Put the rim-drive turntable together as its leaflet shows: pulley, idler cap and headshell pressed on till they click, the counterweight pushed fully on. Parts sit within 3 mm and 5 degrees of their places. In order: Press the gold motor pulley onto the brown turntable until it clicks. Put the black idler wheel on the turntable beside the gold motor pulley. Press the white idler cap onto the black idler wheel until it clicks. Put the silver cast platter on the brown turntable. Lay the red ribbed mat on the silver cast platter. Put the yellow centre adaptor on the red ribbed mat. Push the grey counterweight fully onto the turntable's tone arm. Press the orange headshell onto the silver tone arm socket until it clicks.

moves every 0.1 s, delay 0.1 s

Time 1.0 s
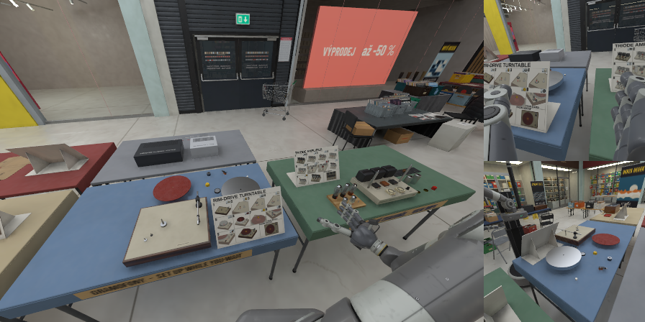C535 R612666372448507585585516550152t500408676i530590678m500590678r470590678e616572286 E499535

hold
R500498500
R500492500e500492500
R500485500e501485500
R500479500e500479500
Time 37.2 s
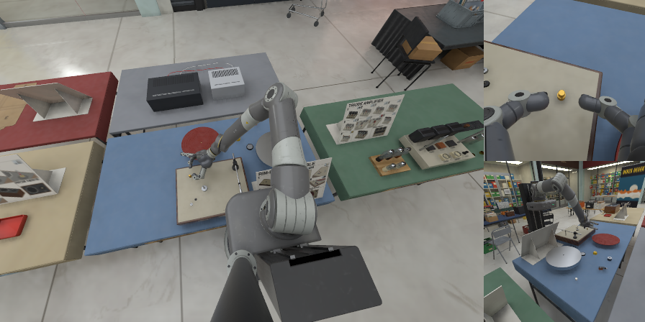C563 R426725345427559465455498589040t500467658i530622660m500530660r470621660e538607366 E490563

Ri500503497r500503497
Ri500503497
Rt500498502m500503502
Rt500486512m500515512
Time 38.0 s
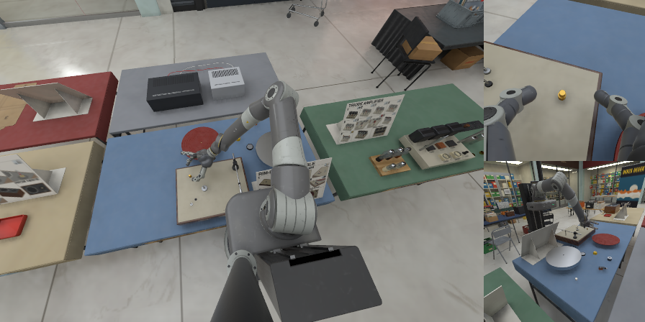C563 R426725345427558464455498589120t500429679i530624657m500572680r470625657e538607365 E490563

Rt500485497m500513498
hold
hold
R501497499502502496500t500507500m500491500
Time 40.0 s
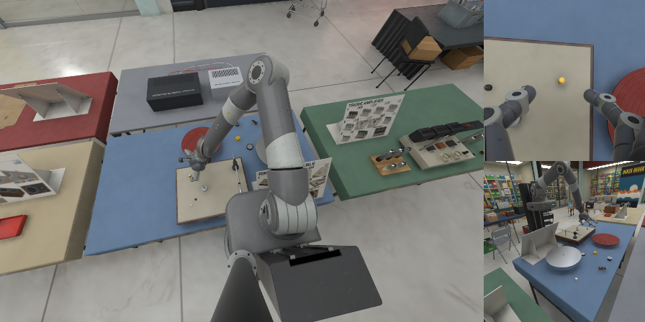C563 R429719343451587495480494598068t500448676i530624657m500539678r470625657e521580358 E490563

Rt500512500
Rt500502500i500499501m500494499r500499501
Rt500509498i500494505m500483496r500494505
Rt500503500i500501500m500497500r500500501
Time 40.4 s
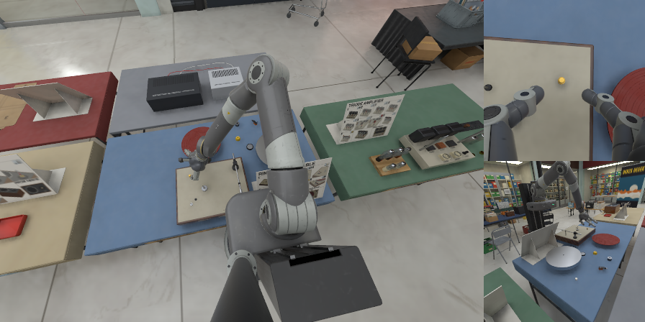C563 R429719344451587495480494598054t500457676i530624657m500534678r470625657e521580358 E490563

Rt500511498i500497503m500491498r500496503
R498503500t500503501i500503497m500500502r500503497
R493514499t500504501
R489524497t500503501m500499502
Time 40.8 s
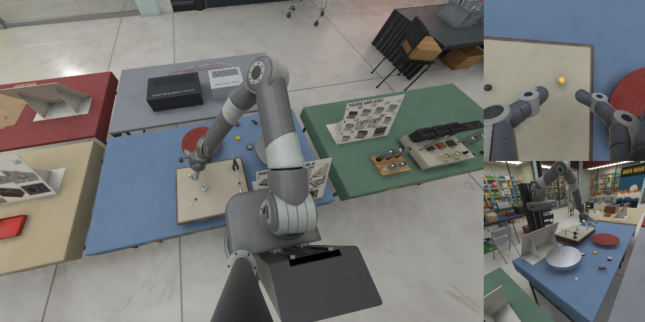C563 R428720344451587496480494598038t500465675i530622659m500526677r470622658e520583359 E490563

R488527496t500504500m500496500e494533510
R489524497t500505500m500495500e495531508
R491518498t500505500m500495500e495523505
R494512498t500505500m500495500e497515503
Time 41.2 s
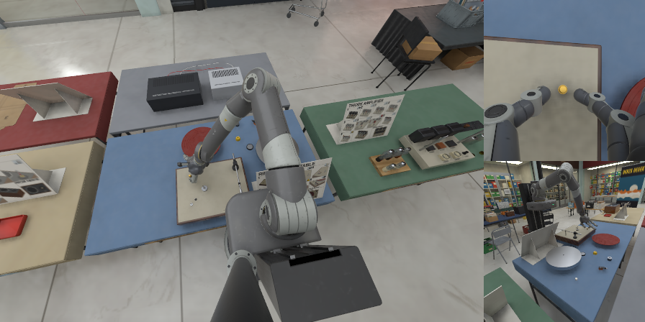C563 R423732342451587495480494598031t500469676i530619662m500523678r470624657e516596362 E490563

Rt500505500m500495500e501508502
R500502501t500504500m500495500
Rt500504500m500495500
Rt500504500m500495500
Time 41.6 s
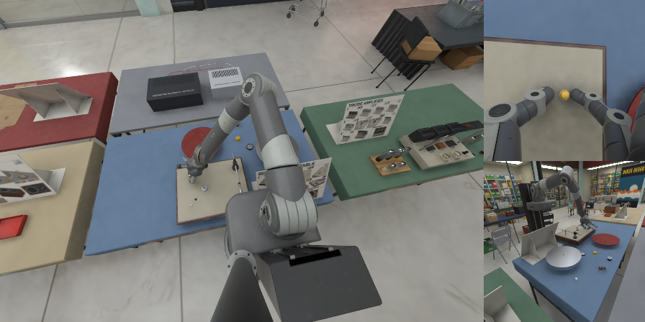C563 R421733342451587495480495598021t500473676i530619662m500517678r470625657e516597362 E490563

Rt500504500m500495500
Rt500504500m500495500
Rt500504500m500495500
Rt500504500m500495500
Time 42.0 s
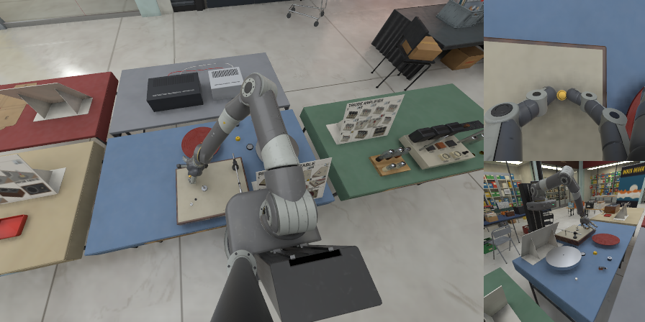C563 R421733342451587495480495598012t500476676i530619662m500512678r470625657e516597362 E490563

Rt500504500m500499500
Rt500505498i500505496m500492496r500499501
Rt500513495i500502499m500479489r500496503
R501500502t500521491i500497502m500469482r500494505
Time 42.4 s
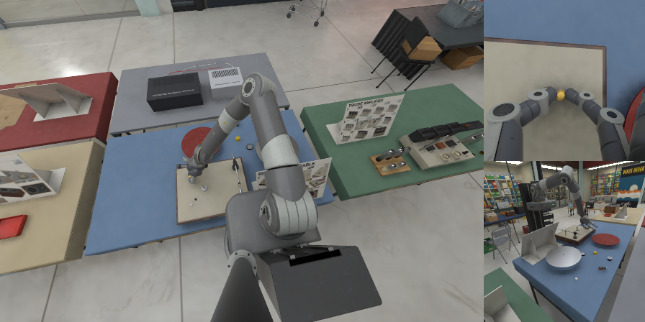C563 R422733342451587495480495598008t500478675i530621660m500508677r470623657e516597362 E490563

R506490503t500522491i500492506m500469482r500492506
R510480503i500492506r500492506
R513474503t500516494i500492506m500478489r500492506
R511476502t500510496i500492505m500485493r500492505
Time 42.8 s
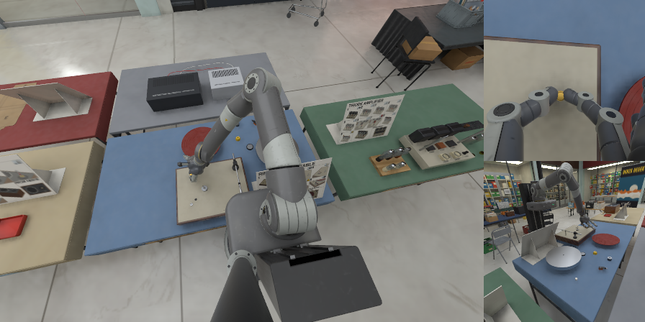C563 R425726343451587496480494598006t500479675i530612667m500508677r470614665e519589361 E490563

R506486502i500492505r500492505
Rt500509497i500492505m500486494r500492505
Ri500492504r500494504
Rr500494504
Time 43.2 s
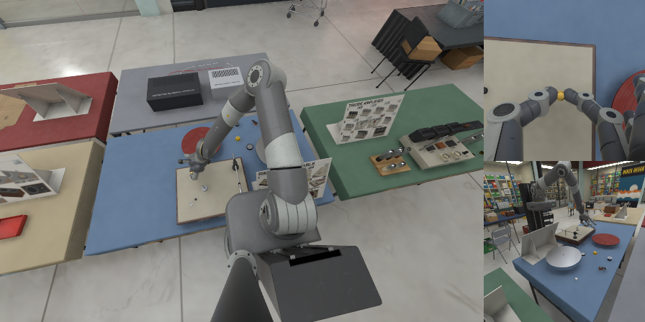C563 R427723343451587495480494598007t500478675i530602673m500508678r470605670e520584359 E490563

R501500498i500496502r500494504
R504499488i500495502m500486494r500493504
R507496477500498500500r500493504e515509505
R509489467500495500500e513500502
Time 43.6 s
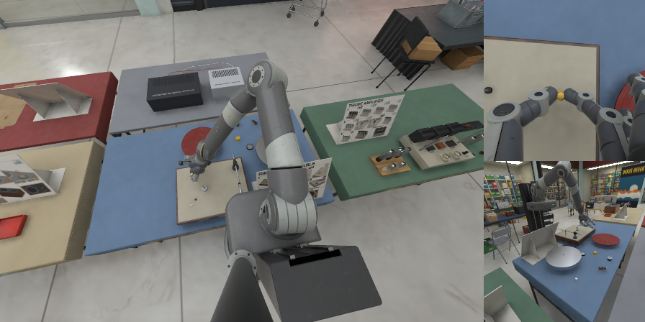C563 R429722338451587495479494598007t500478675i530596676m500508678r470597675e524586360 E490563

R511485460500491500500
R511485457500488501500
R511491458500487501500t500512496m500483492
R511504464500488500500t500514495m500480490
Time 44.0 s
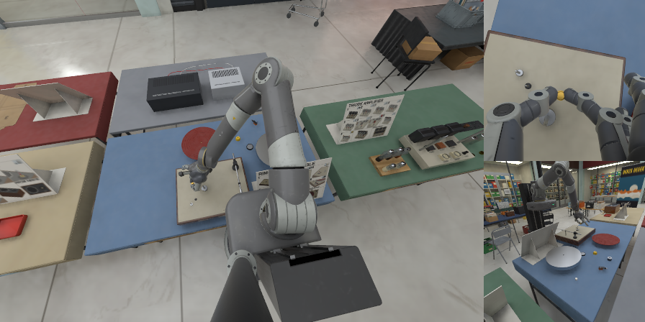C563 R434716320452587488463493593007t500478675i530595676m500508678r470595677e526583359 E490563

R508515471500491500500t500516494m500477488
R505518479500494500500t500518492m500473485
R504517486499496500500t500520491m500470483
R504513491499497500500t500518492m500473485r500499500e502518505
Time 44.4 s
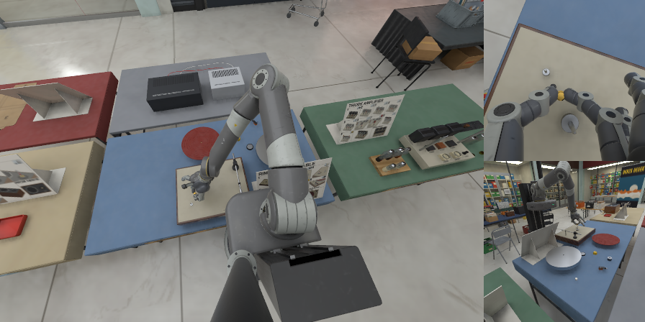C563 R436723310453587483454493588006t500479675i530595676m500508677r470595677e524592362 E490563

R502509494500498500500t500512495i500497501m500481490r500498501e503515504
R501505497t500508497m500486494r500498501e501508502
Ri500499501r500499500e499502500
Ri500501500r500500499
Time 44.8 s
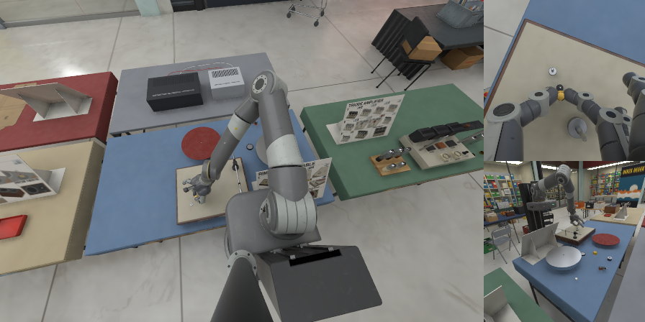C563 R437726308454587482452493588007t500478675i530593677m500508678r470593677e525596363 E490563

R500500500r500501499
hold
hold
R496502497
R493503495
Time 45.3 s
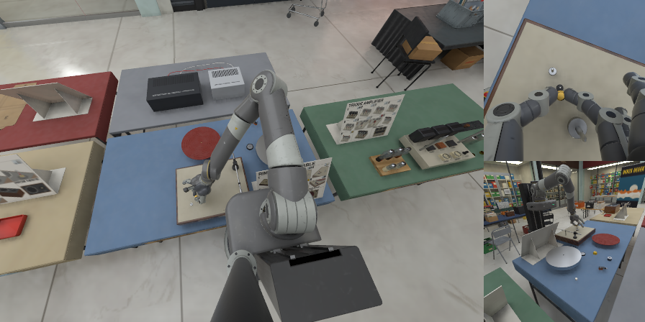C563 R436726308454587482452493588007t500478675i530594677m500508678r470593677e524596363 E490563

R493503496501500499500
R495502498
R497503499
R499503499
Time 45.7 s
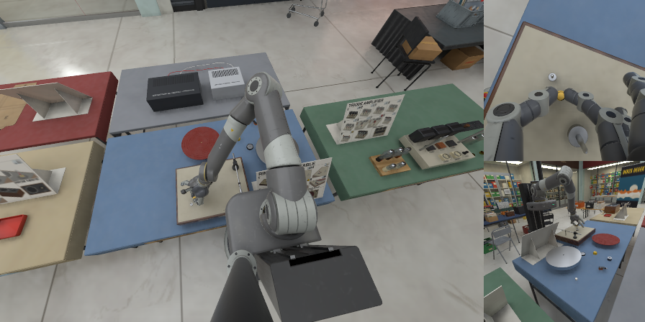C563 R434727307455587483452492588007t500478675i530594677m500508678r470593677e520597363 E490563

R501504500
R501504500
R500504500
R500504500
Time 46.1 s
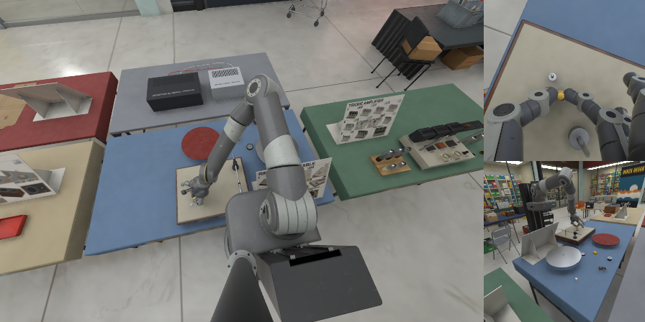C563 R434729307454587483452493588007t500478675i530594677m500508678r470593677e520600363 E490563

hold
hold
hold
R500503500
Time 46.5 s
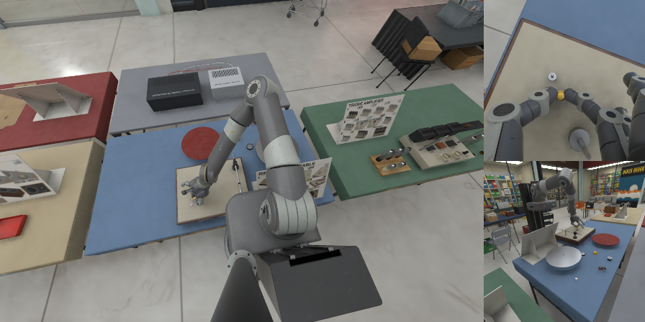C563 R434730307454587483452492588007t500478675i530594677m500508678r470593677e520600363 E490563

R500507500
R500507500
R500506500
R501505500t500510497i500501499m500485493r500501500
